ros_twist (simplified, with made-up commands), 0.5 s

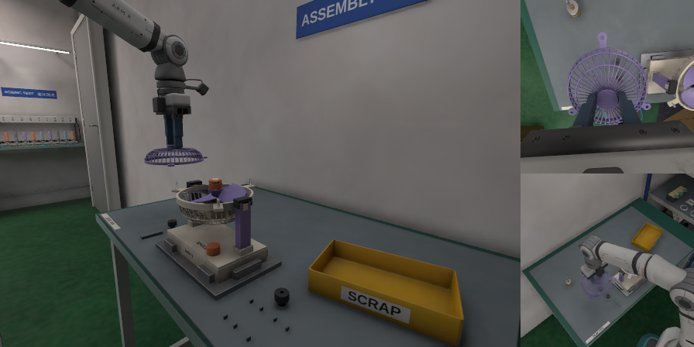R 551 -36 223, -1 -1 -100, -26 -97 1, 35. Base. Camera 98 -593 275, 83 53 -19, 54 -84 1

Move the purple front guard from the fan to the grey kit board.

twist: {linear: {x: 0.051, y: 0.140, z: -0.230}, angular: {x: -0.02, y: 0.00, z: 0.02}}
gripper: {position: 0.029}
cmd_vel: {linear: {x: 0.000, y: 0.000}, angular: {z: 0.000}}
